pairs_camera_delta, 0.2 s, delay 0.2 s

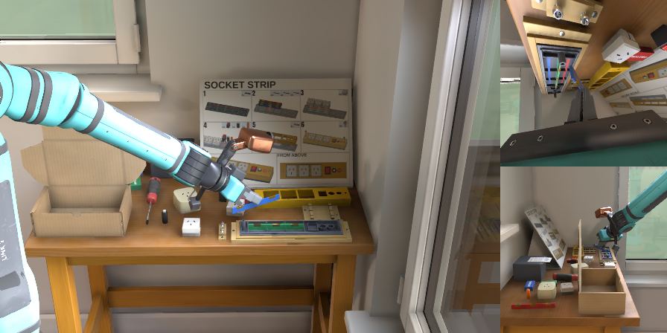R 12 77 1638, 66 38 65, -50 -42 76, 2. Base. Camera 918, 0 -88 -47

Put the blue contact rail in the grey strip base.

position x=+46 y=+41 z=-30 rotation rx=-0.6 ry=+24.0 rz=+13.2 grip=-1 | base forward=+0 left=+0 turn_left=+0.0
